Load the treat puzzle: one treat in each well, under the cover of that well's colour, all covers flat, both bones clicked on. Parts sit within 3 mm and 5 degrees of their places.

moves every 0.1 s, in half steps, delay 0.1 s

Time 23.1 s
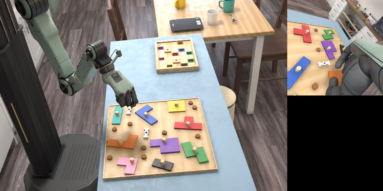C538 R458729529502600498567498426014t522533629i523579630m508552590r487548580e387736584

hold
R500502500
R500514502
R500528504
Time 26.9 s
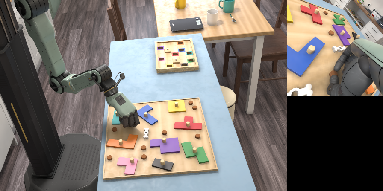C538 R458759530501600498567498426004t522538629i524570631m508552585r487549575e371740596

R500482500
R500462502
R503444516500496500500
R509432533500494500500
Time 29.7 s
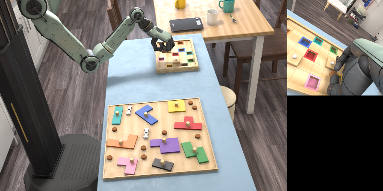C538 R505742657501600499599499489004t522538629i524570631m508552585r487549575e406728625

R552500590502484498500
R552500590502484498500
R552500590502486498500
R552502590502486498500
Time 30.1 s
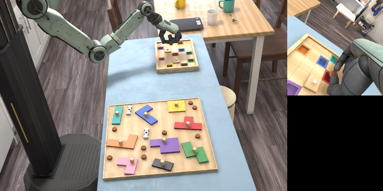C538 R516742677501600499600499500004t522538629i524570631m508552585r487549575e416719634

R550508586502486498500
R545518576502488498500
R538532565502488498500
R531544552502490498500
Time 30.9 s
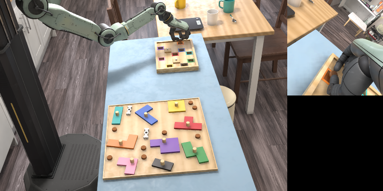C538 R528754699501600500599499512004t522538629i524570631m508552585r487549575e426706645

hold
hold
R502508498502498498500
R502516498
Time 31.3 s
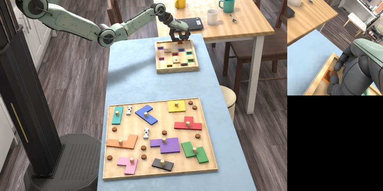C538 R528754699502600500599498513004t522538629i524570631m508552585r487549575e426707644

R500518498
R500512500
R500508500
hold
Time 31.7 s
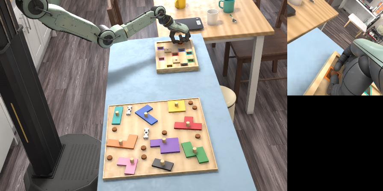C538 R528757699503600501599497513004t522538629i524570631m508552585r487549575e425707644

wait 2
Rt500501500i500499500
Rt501500500i500499500
Rt500499500i500501500
hold
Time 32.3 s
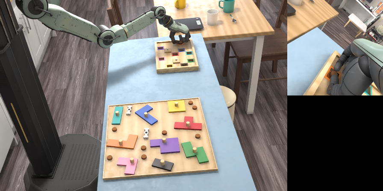C538 R528757699503600501599497513004t523538629i524570631m508552585r487549575e425708644

Rt500498500i500503500
Rt500495500i499507500m500500502r500499502
Rt500494500i499508500m500500503r500499503
Rt500497500r500499503
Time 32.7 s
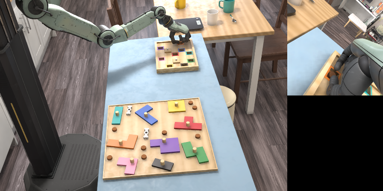C538 R528757699503600501599497513010t522534629i524575631m508552586r487549577e425708644

Rm500500503r500500502
hold
Rr500500501
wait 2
R500480498
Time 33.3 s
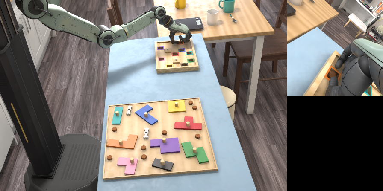C538 R528757699503600501599497513014t522533629i523579631m508552590r487548580e425708644

R499458494
R500444472500502500500
R499444444500504500500
R501458420500506502500
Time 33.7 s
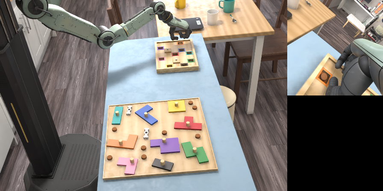C538 R528746693503600501599497511014t522533629i523579631m508552590r487548580e425709641

R502476403500508502500
R503488395500508502500
R501496392498508502500
R500500390498508500500
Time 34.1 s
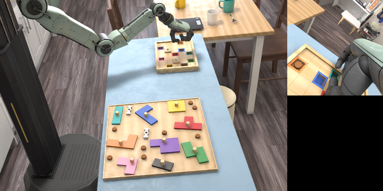C538 R529743670503600501600497506014t522533629i523579631m508552590r487548580e423715631

R500502390498508500500
R500502390498510502500
R503500391500510502500
R503500391500508500500
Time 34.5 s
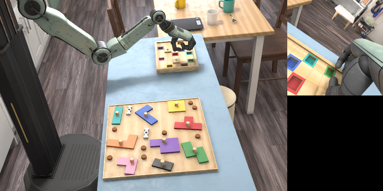C538 R529743646503600501600497499014t522533629i523579631m508552590r487548580e421720620

R501502392498508500500
R501500392498510500500
R501500392500510502500
R501500392500508502500
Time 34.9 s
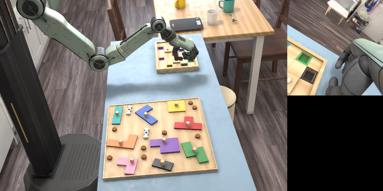C538 R529743622502600501600498492014t522533629i523579631m508552590r487548580e420722610

R501500392498508500500
R501500392498508500500
R501500392500508500500
R501498392500510500500
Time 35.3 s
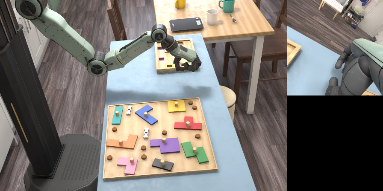C538 R530743597502600500599498486014t522533629i523579631m508552590r487548580e420722600

R501500392498510500500
R501500394498508500500
R501500394500508500500
R501498392500510500500
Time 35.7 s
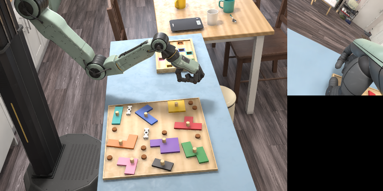C538 R530743573502600500598498479014t522533629i523579631m508552590r487548580e422721590

R501500392498510500500
R501500392498508500500
R501498394498508498500
R501500394500510498500
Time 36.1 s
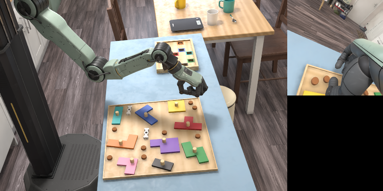C538 R531743549502600500596498473014t522533629i523579631m508552590r487548580e424716580

R501500394500510500500
R501500394498508500500
R501502396498508498500
R499510400498508498500
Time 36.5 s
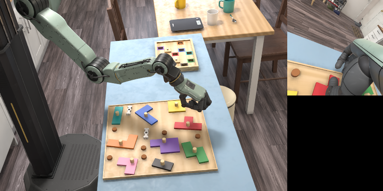C538 R531743525502600500594498467014t522533629i523579631m508552590r487548580e427709569

R500518408498508500500
R499534422500506500500
R501546440500506498500
R501546466498504498500
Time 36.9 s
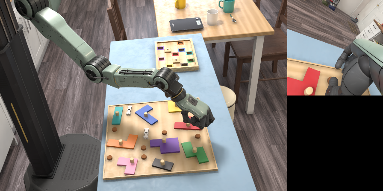C538 R531750507501600500592499462014t522533629i523579631m508552590r487548580e429702560

R501536486
R500522498
hold
hold
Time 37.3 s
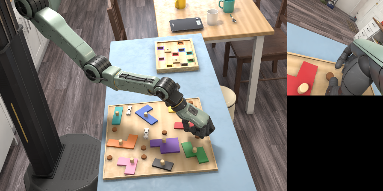C538 R531755505502600499592498461014t522533629i523579631m508552590r487548580e429702559

hold
R500508502
R500516502
R500520502
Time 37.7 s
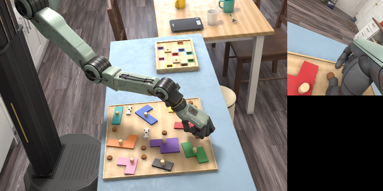C538 R531757505502600499592498461014t522533629i523579631m508552590r487548580e429702559

R500516500
R500508500
hold
hold
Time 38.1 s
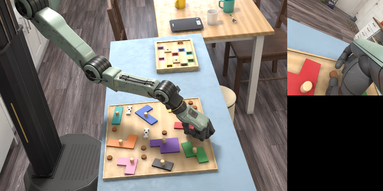C538 R531759505502600499592498461014t522533629i523579631m508552590r487548580e428702559

Rt500504500i500496500
Rt500505500i501495500
Ri501495500
Ri501495500
Rt500501500i500495500
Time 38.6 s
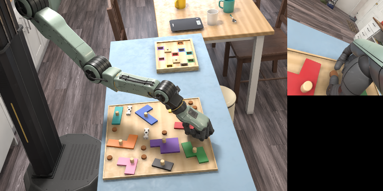C538 R531760505502600499592498461006t522538629i524573631m508552590r487548580e428702559

Rt500502500i500495500
Rt500499500i500498500
Rt500500499i500499499m500500499r500500499
Rm500500497r500500498
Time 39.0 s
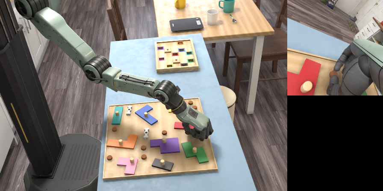C538 R531759505502600499592498461005t522537629i524570631m508552589r487548579e428702559

Rt500502499i500497499r500500497
Rm500500497r500501497
hold
hold
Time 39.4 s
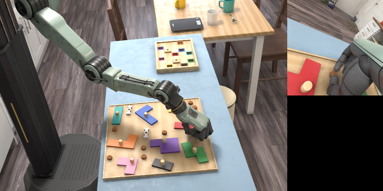C538 R531759505502600499592498461005t522537629i524570631m508552586r487549576e428702559

Rm500500499
R500490500
R500474500
R501452508500498500500
R500436522500494500500
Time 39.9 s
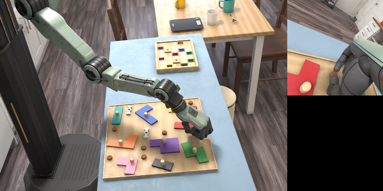C538 R531756505502600499592498462004t522537629i524569631m508552585r487549576e428703560

R502436544500486500500
R504450570500476500500
R506468590500470502500
R509484598500468502500
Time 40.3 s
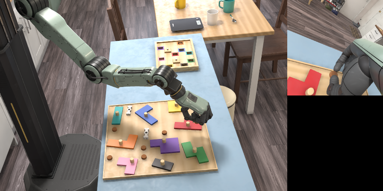C538 R532743517503600499597497474004t522537629i524569631m508552585r487549576e428706564

R509494602502466502500
R505500604502466502500
R507500604502466500500
R507502606502466500500
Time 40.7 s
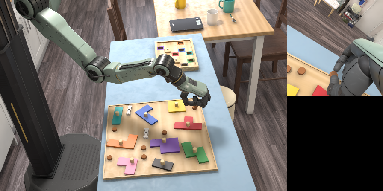C538 R533741542503600499600497503004t522537629i524569631m508552585r487549576e427710572

R507500606502464502500
R507502606502464502500
R507502606502466500500
R505502604502466500500
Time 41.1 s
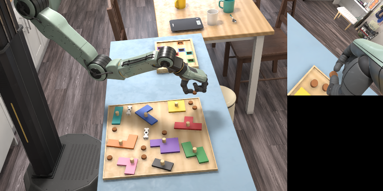C538 R535742563502600500597498526004t522537629i524569631m508552585r487549576e429712579

R505500604500466500500
R507500604500466500500
R507500604502466502500
R507500602502466502500
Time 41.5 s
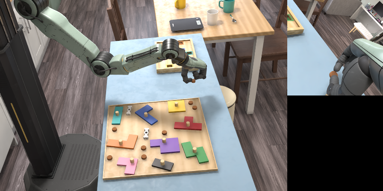C538 R536742586502600500587498550004t522537629i524569631m508552585r487549576e432711587

R507500604502466500500
R507498604502466500500
R507498602502466500500
R507500602502466500500
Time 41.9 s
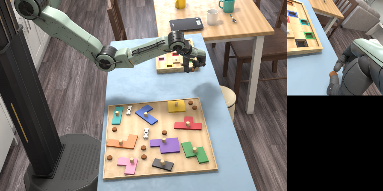C538 R537742609502600501570498571004t522537629i524569631m508552585r487549576e437707595

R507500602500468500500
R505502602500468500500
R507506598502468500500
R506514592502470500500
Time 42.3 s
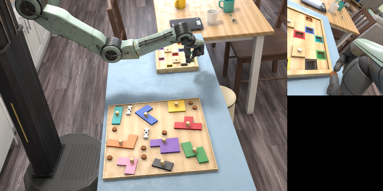C538 R538742632501600501550499587004t522537629i524569631m508552585r487549576e443700604

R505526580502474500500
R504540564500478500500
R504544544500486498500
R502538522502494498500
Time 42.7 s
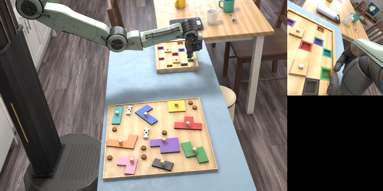C538 R539749649500600501532499595004t522538629i524569631m508552585r487549576e449692611

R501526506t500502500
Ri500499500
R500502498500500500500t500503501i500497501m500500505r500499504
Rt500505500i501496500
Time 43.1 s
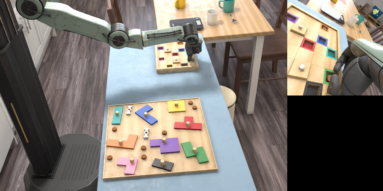C538 R539754651501600502531498595001t522540628i525567630m508552585r487549576e449691611

Rt500505500i501495500
R500494500t500499500i499506500
R500476498t500494500i498511500
R499462486500504500500t500490501i498513500
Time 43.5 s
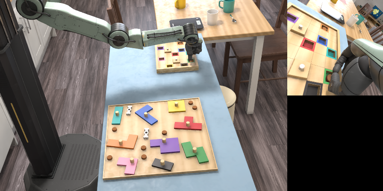C538 R539753651501600502531498595000t522543629i525567631m508552590r487548580e449691611

R496458458500512500500t500491500i499510500
R494464430500520500500
R494476410500528502500
R493486398500530502500
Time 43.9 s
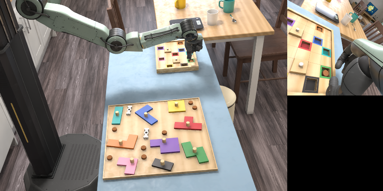C538 R538744639501600502541498591014t522533629i523580631m508552590r487548580e444699604

R493494394500532502500
R493500394500532500500
R493502392500532500500
R493502392500532502500
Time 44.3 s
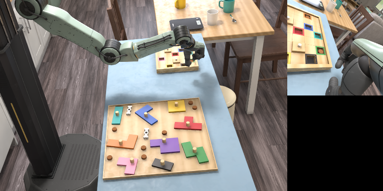C538 R537743616502600502563497578014t522533629i523580631m508552590r487548580e437707594

R495500392498534500500
R495500392498534500500
R493500392498532500500
R493500394500532500500
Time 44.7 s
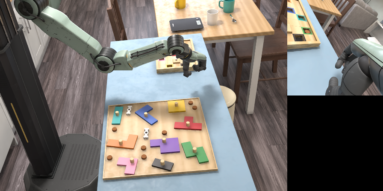C538 R536743591502600502581498559014t522533629i523580631m508552590r487548580e432710586

R493502394500532500500
R493504394498532500500
R493512400498530500500
R494522410498528500500
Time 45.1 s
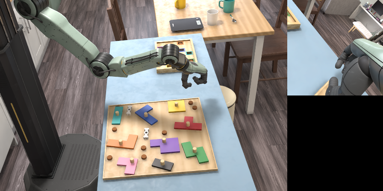C538 R535744567502600501593497538014t522533629i523580631m508552590r487548580e429711578

R495536424498522500500
R497546442498518500500
R497546468
R499536488498504500500
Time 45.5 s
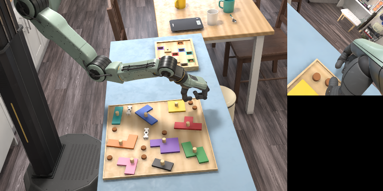C538 R534752552502600501597498522014t522533629i523580631m508552590r487548580e427712574

R500520498
hold
hold
R500498500
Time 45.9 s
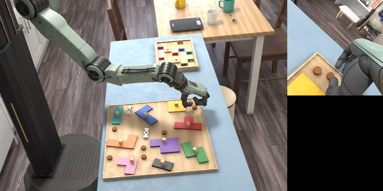C538 R534756551502600500598498521014t522533629i523580631m508552590r487548580e427712574

hold
R500502500
R500510500
R498516500500500498500
R498516500
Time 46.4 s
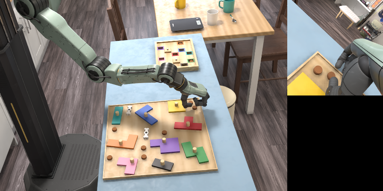C538 R533758551502600500598498521014t522533629i523580631m508552590r487548580e426713574

R500514500
R500510500
hold
hold
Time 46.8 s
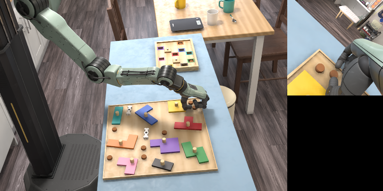C538 R533760551503600500598498521014t522533629i523580631m508552590r487548580e426713574

Ri500499500
Rt500504500i500496500
Rt500505500i501495500
Ri501495500
Ri501495500
Rt500501500i500495500
